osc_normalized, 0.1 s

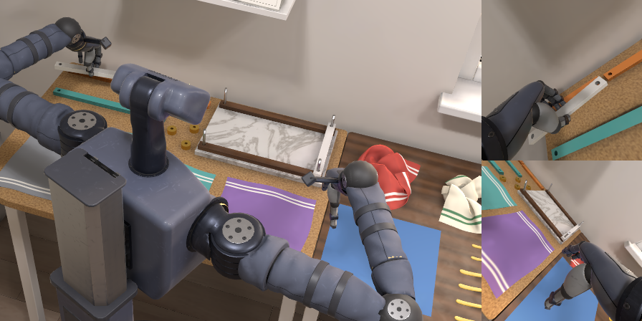R 405 -245 932, 0 0 -100, 74 67 0, 96, tips 15 -12 123, 21 106 124, 4 106 125, -13 107 122, -28 104 102. L 432 615 858, 0 0 -100, -91 -42 0, 16, tips 17 -32 124, 20 -64 125, 4 -62 125, -13 -60 121, -28 -59 110. Base. Camera -675 -733 2144, 59 42 -69, 63 -77 8

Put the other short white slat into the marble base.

[0.000, 0.000, 0.000, 0.000, 0.000, 0.000, -1.00, 0.000, 0.000, 0.000, 0.000, 0.000, 0.000, 0.000, 0.000, 0.000, 0.000, 0.000, 0.000, 0.000, 0.000, 0.000, 0.025, -0.108, 0.039, 0.001, -0.003, -0.079, 0.97, -0.007, 0.001, 0.003, 0.000, 0.000, 0.000, 0.000, 0.000, 0.000, 0.000, 0.000, 0.000, 0.000, 0.000, 0.000, 0.000, 0.000, 0.000]
